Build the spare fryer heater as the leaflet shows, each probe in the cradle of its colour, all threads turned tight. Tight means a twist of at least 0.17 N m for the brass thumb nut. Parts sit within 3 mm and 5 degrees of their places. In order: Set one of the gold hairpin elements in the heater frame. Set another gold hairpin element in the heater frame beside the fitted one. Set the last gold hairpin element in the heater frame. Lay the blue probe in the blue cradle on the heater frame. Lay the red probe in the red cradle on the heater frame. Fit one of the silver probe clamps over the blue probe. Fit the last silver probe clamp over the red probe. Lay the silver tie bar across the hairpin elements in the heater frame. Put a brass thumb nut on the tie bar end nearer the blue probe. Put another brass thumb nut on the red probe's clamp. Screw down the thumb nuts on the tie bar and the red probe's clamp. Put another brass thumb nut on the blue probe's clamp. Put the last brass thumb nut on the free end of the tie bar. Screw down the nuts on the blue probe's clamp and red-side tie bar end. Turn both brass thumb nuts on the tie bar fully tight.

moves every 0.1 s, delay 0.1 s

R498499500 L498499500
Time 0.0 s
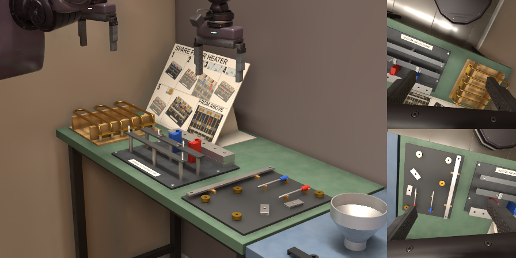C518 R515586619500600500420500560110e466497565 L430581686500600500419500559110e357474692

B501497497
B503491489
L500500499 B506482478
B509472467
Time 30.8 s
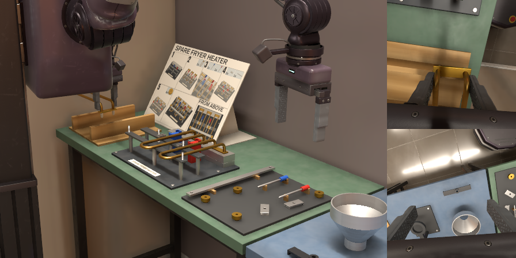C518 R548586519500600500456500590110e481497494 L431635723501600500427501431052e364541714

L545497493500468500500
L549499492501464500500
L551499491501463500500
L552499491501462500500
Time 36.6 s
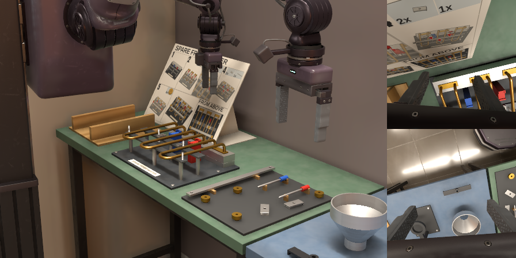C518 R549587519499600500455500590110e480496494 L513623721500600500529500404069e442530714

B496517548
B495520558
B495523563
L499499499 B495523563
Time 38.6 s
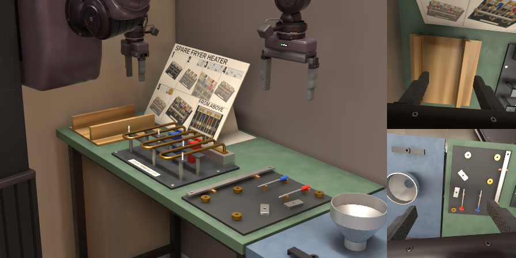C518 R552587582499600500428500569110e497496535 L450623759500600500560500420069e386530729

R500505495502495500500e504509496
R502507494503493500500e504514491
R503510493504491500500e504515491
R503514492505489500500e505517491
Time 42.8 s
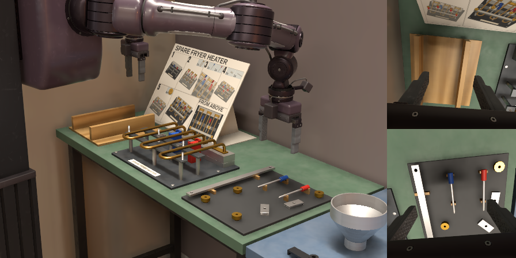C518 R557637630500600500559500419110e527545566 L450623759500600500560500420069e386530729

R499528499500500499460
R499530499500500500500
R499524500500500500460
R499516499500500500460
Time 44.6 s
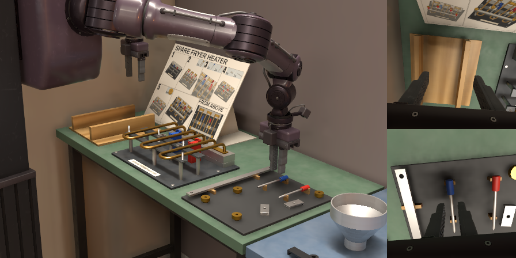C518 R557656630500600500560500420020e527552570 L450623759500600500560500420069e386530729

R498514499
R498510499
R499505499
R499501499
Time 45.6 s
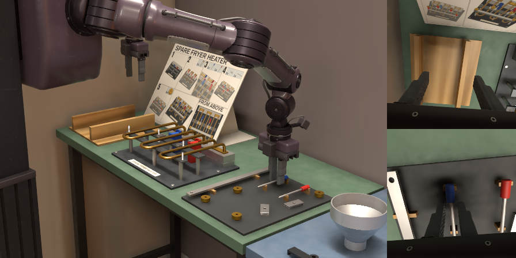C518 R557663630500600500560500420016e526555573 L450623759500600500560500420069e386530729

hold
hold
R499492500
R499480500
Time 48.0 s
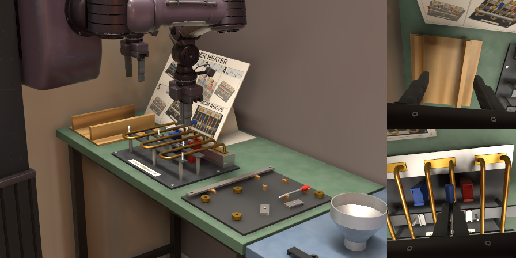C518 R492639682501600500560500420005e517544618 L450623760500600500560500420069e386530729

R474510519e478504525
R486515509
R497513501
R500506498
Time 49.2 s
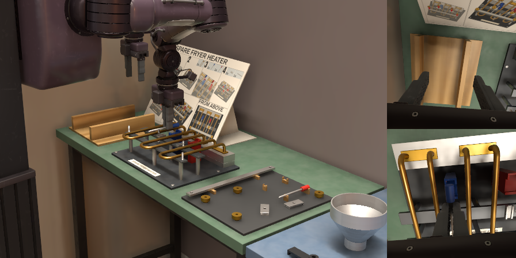C518 R480645692501600500560500420005e508546629 L450623760500600500560500420069e386530729

hold
R500504499
R500508499
R500510498
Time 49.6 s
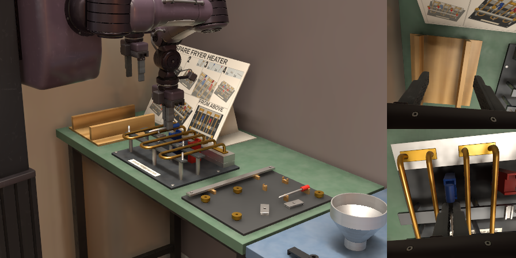C518 R481646692501600500560500420005e508547630 L450623760500600500560500420069e386530729

R500510498
R500506498
hold
hold
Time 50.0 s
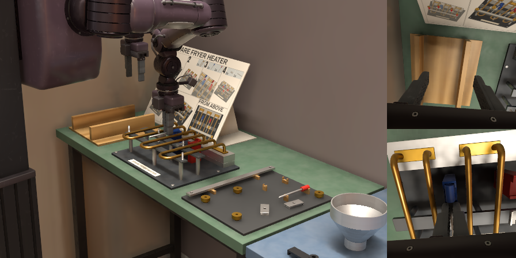C518 R481650692501600500560500420005e507549630 L450623759500600500560500420069e386530729

R500500499500500500514
hold
hold
hold
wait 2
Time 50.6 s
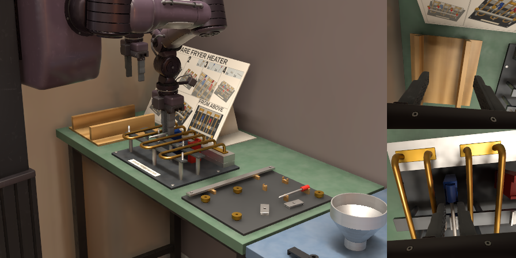C518 R481650692501600500560500420018e507549630 L450623760500600500560500420069e386530729

R501499497
R501488497
R502477496
R513479487
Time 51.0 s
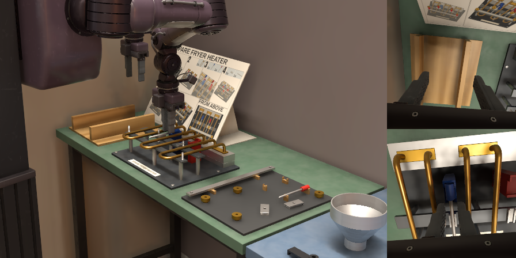C518 R481646692501600500560500420019e508548630 L450623760500600500560500420069e386530729

R525487477
R534493469
R538497466
R539500465
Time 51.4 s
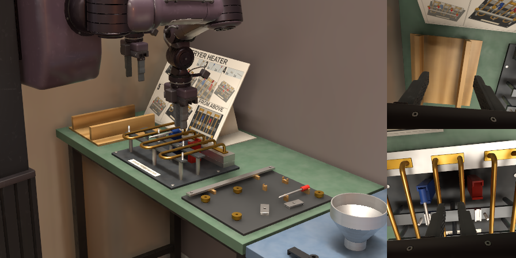C518 R493641681501600501560500420019e516543619 L450623760500600500560500420069e386530729

R538500465e518494467
R538499465e515493466
R538499466e512495464
R538500466e511496467
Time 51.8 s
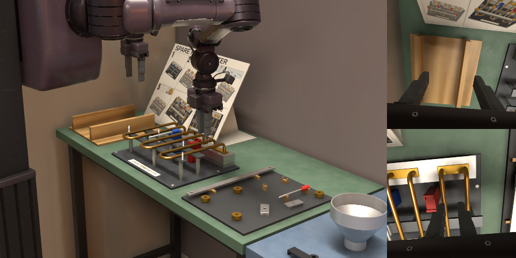C518 R510641666500600501560500420019e525541602 L450623760500600500560500420069e385530729

R538500465
R538499466
R538499466
R539499466
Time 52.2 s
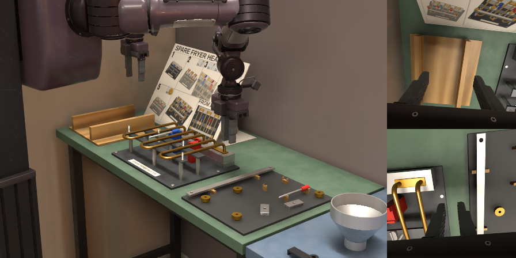C518 R527641651500600501560500420019e528539586 L450623759500600500560500420069e386530729

R538500466
R538500466500501500500
R538499466e499495480
R537499466
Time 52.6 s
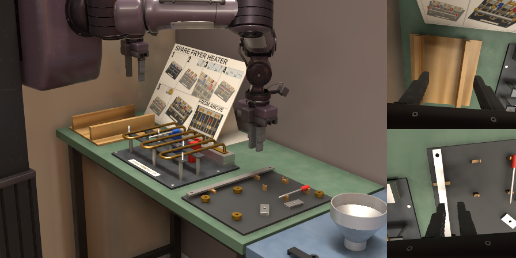C518 R545641635500600501559501419019e528539572 L450623759500600500560500420069e386530729

R538499467
R536500467
R534503469
R527513475
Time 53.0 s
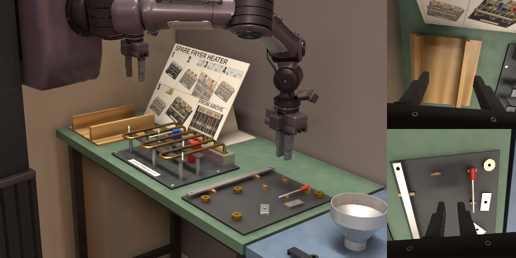C518 R561642621500600501559501419019e527538564 L450623759500600500560500420069e386530729

R519522482
R510523490
R502518497
R499509500
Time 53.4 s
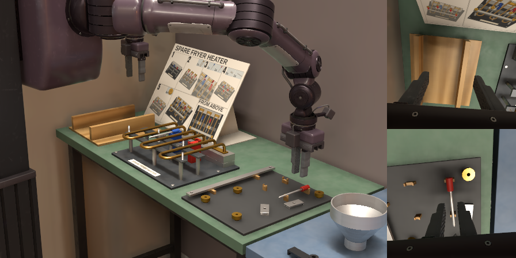C518 R569651614500600501559501419019e527541564 L450623759500600500560500420069e386530729

R499502500
hold
hold
hold
hold
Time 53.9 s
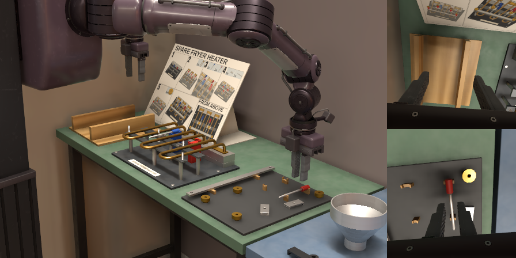C518 R569653614500600501559500419019e527542565 L450623759500600500560500420069e386530729

R498498500
R497498501
hold
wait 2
R498506499
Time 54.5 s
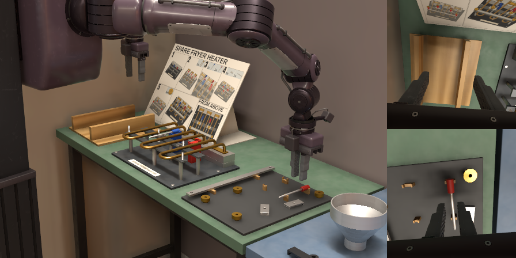C518 R569653614500600501559500419019e527542565 L450623759500600500560500420069e386530729

R498513499500499500500
R498516499
R499516499
R499514500
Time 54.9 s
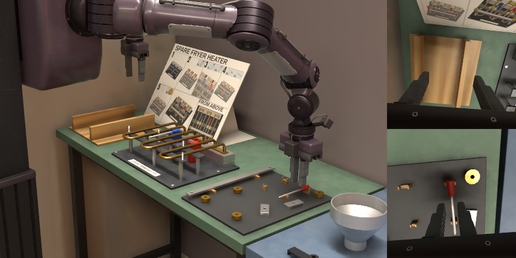C518 R569658614500600501560501420019e527545567 L450623759500600500560500420069e386530729

R499510500
R498505499
hold
hold
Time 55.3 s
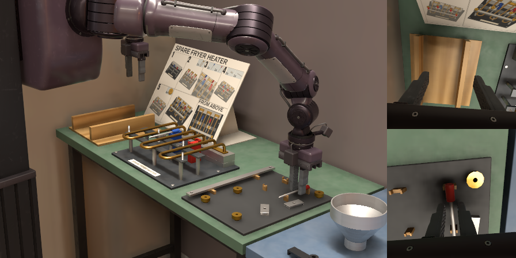C518 R569663614500600501560500420019e528547569 L450623759500600500560500420069e386530729

hold
R499499500500500500481
hold
hold
hold
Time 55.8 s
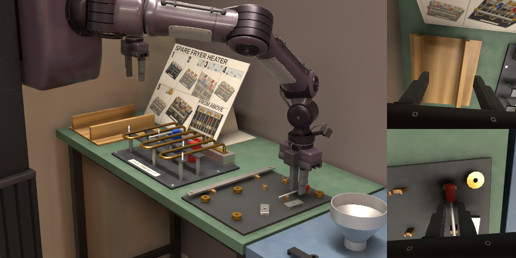C518 R569663614500600501560501420015e528547569 L450623759500600500560500420069e386530729

hold
hold
R499492500
R499480500
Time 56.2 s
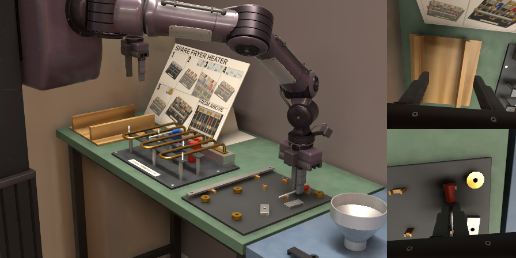C518 R569662614500600501560501420005e528547569 L450623759500600500560500420069e386530729

R499468499
R498459499e500480491
R493457503
R485463510499500500500
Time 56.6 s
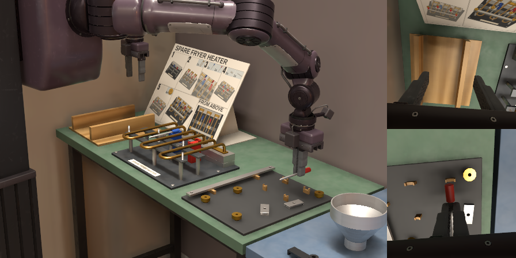C518 R568648614500600501560501420005e527541564 L450623759500600500560500420069e386530729

R476474517
R468487524
R462497528
R460499530
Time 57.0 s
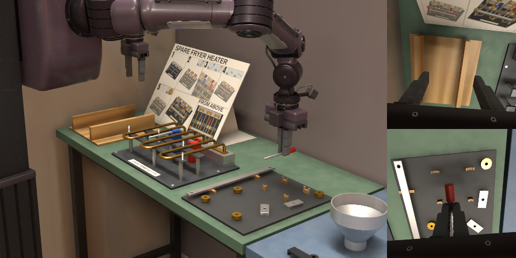C518 R557639623501600500560500420005e527537562 L450623759500600500560500420069e386530729

R459499531
R458499530e503499524
R459499530e503498526
R459499530e502501528
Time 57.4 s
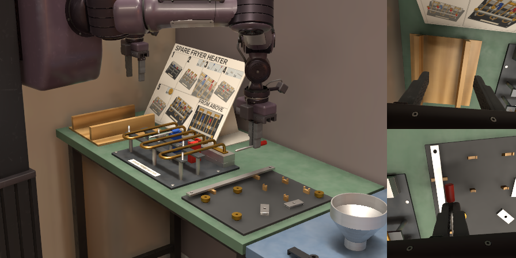C518 R539639637501600500560500420005e528537570 L450623759500600500560500420069e386530729

R459500530e501502531
R459500530e499504534
R460499530e498503534
R460499529e496503536
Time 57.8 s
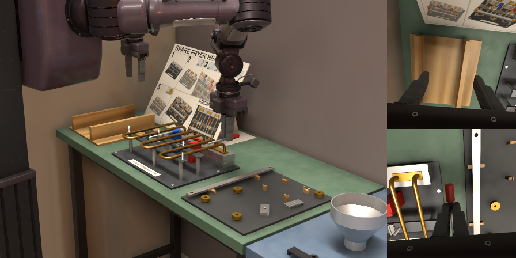C518 R521639651500600500560500420005e528537583 L450623759500600500560500420069e386530729

R460498530e494503538
R459499530e491504540
R462502528
R466506525 L499499499
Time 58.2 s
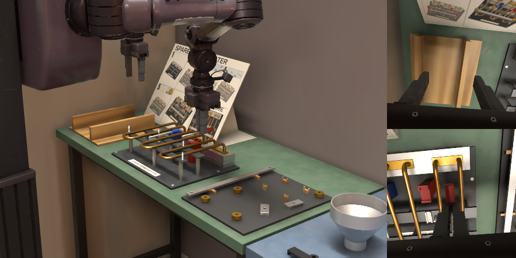C518 R504639665501600500560500420005e526539599 L450623759500600500560500420069e386530729

R475511517
R488514508
R497512501
R499506499
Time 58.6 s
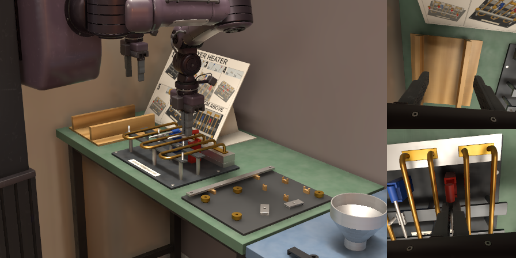C518 R495644672501600500560499420005e521543610 L450623760500600500560500420069e386530729

R500501498
hold
hold
hold
hold
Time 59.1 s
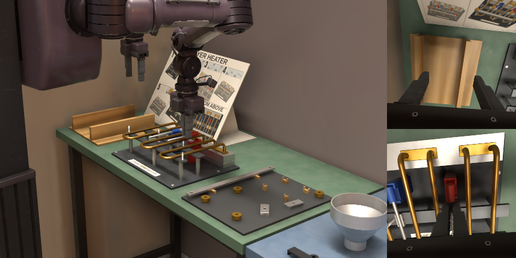C518 R495645672500600500560500420005e521544610 L450623760500600500560500420069e386530729

R501500498
R501500497
hold
hold
hold
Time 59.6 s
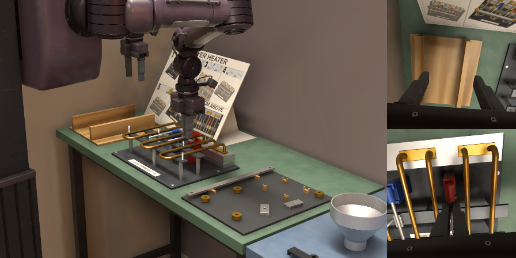C518 R496645671500600500560500420005e521544610 L450623760500600500560500420069e386530729

R500504499
R500508499
R499510499
R499509499
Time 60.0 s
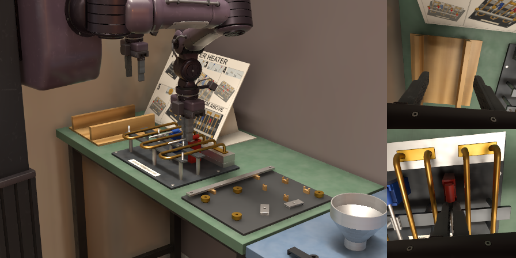C518 R496648671500600500560500420005e521545610 L450623760500600500560500420069e386530729

R500506499
hold
hold
hold
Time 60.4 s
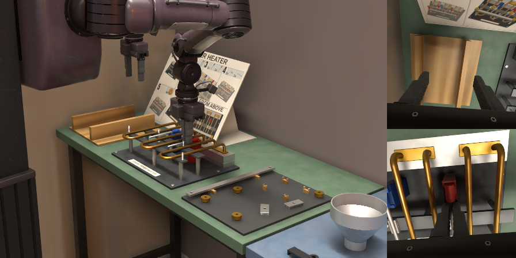C518 R495650671501600500560500420005e521546611 L450623759500600500560500420069e386530729

R500501498500500500514
hold
hold
hold
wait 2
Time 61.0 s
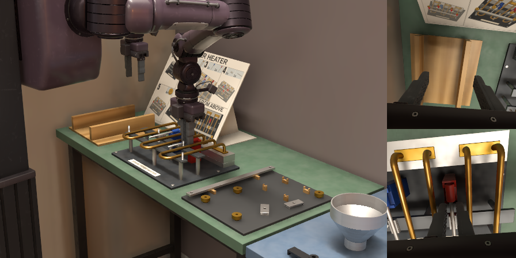C518 R495650672501600500560500420018e521546611 L450623759500600500560500420069e386530729

R501500498
R501491498
R501482498
R499479499
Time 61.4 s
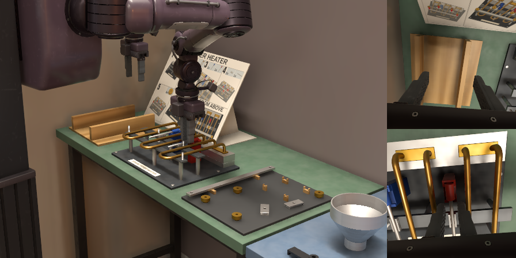C518 R496647671501600500560500420019e521546610 L450623760500600500560500420069e386530729

R499483498
R499490499
hold
hold
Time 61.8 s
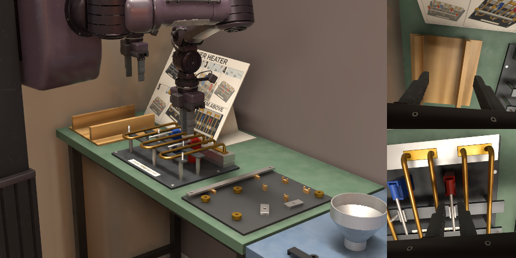C518 R495641671501600500560500420019e522542609 L450623760500600500560500420069e386530729

hold
R505499491500507500519
R511499481500515500500
R518499470501524500500e511501471
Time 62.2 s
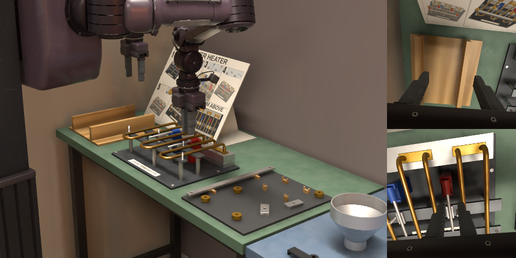C518 R497641669501600500554499416019e522542608 L450623760500600500560500420069e386530729

R523499462501531500500e512501462
R526499457500535501500e511501455
R527499455500537501500
R527499456500537500500
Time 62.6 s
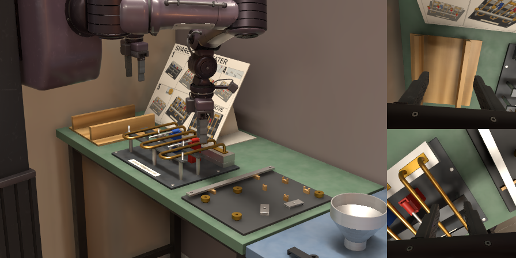C518 R507641652500600500507500400038e527542590 L450623759500600500560500420069e386530729

R526499457499536500500
R526499457499536500500
R527499456500537500500
R527499455500537500500
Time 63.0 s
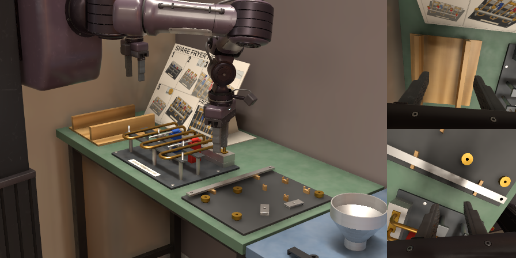C518 R519641633500600500452500412038e528543568 L450623759500600500560500420069e386530729

R526499456500537500500
R526499457499537500500
R526499457499536500500
R525498458500535500500
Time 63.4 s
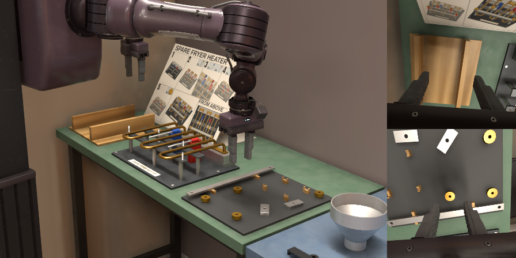C518 R531641613500600500412500453038e522543548 L450623759500600500560500420069e386530729

R524499460500533499500
R521503465500529500500
R517509472500524500500
R511521481499516500500
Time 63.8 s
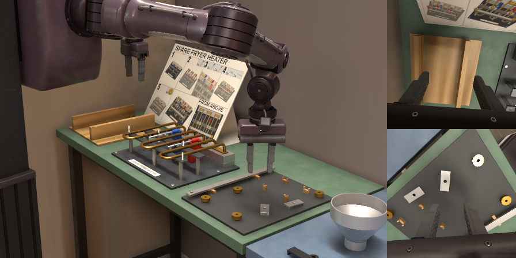C518 R542642596500600500400500500038e515542535 L450623759500600500560500420069e386530729

R506530490499509500500
R502528496500504499500
R499520499
R498509499
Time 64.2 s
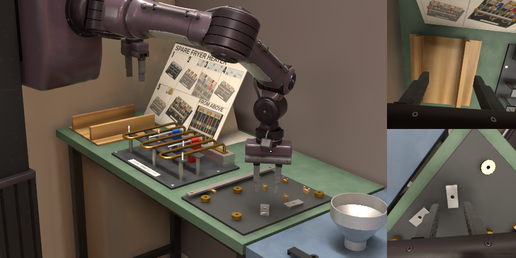C518 R545654592500600499401500513038e515544536 L450623759500600500560500420069e386530729

R498501499
R498499500
hold
hold
hold
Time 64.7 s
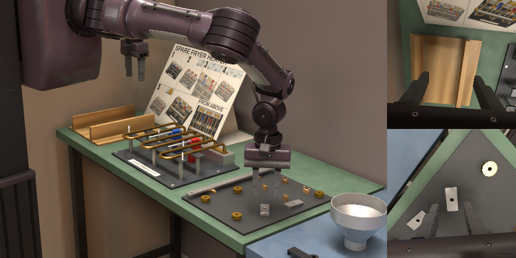C518 R544655592500600500401500512038e516544537 L450623759500600500560500420069e386530729

R499499501
R498498501e504498505
R498498501
hold
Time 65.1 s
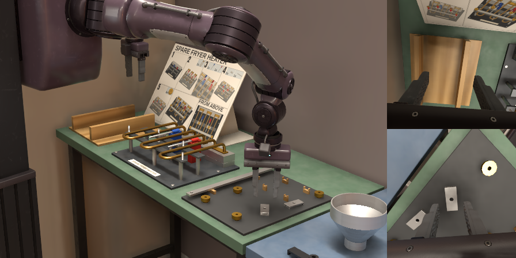C518 R544655592500600500401500512038e516544537 L450623759500600500560500420069e386530729

hold
hold
R499506499
R499513498
R498516498
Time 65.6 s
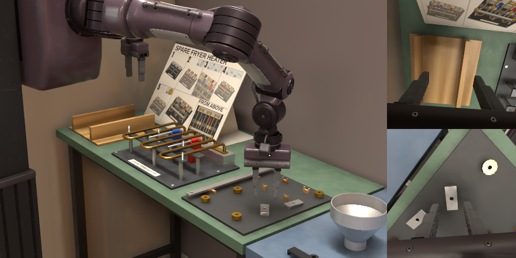C518 R544656593500600500401500512038e517544538 L450623759500600500560500420069e386530729

R499515499500501500500
R499513500
R499510500
R498505499
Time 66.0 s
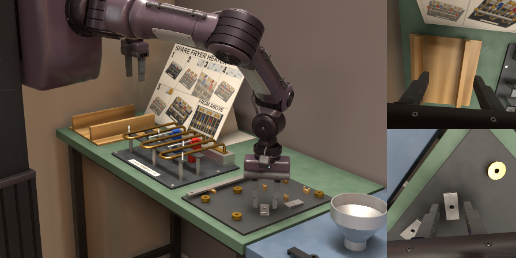C518 R544664592500600499401500513038e518546541 L450623759500600500560500420069e386530729

hold
R499499500
hold
R499499500500500500462
hold
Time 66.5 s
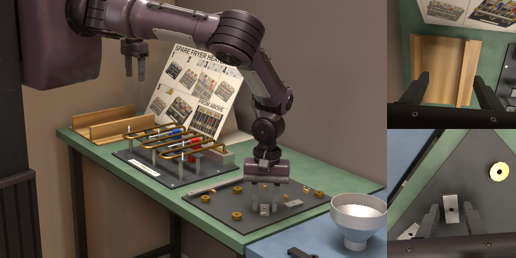C518 R544665592500600500401500513038e519546542 L450623759500600500560500420069e386530729

hold
hold
hold
hold
R499497500
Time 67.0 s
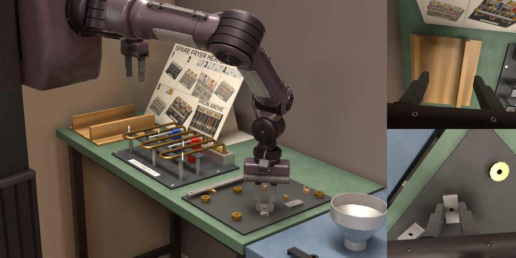C518 R544665592500600500401500513022e519546542 L450623759500600500560500420069e386530729

R499486500
R499473500
R498461500
R497454501500499500500
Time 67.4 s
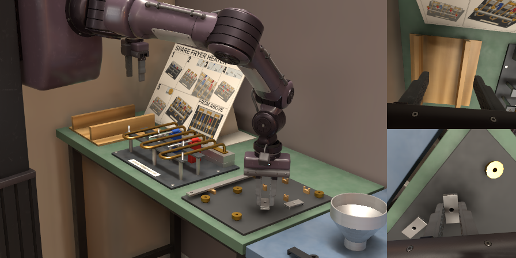C518 R544659592500600500401500513021e517545539 L450623759500600500560500420069e386530729

R493457507500498500500
R487465516500496500500
R479479527499494500500
R473492536499492501500
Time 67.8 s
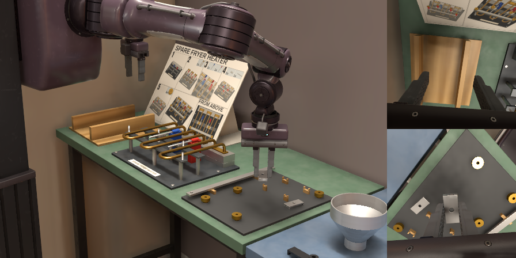C518 R541641595501600500400501510021e514542533 L450623759500600500560500420069e386530729

R470498540500491501500e519501531
R468499542500491500500e519499534
R468498542500490500500
R467499541500490500500
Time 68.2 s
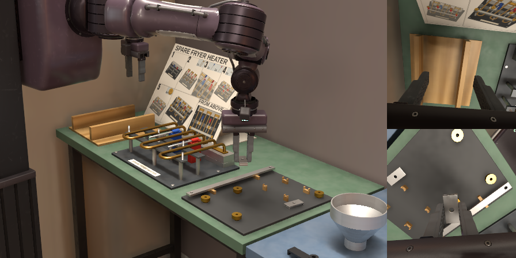C518 R529639613500600499400500497021e521542545 L450623759500600500560500420069e386530729

R467499542501491500500
R468499541501491500500
R468499541500490500500e508502552
R468499542500490500500e505501553
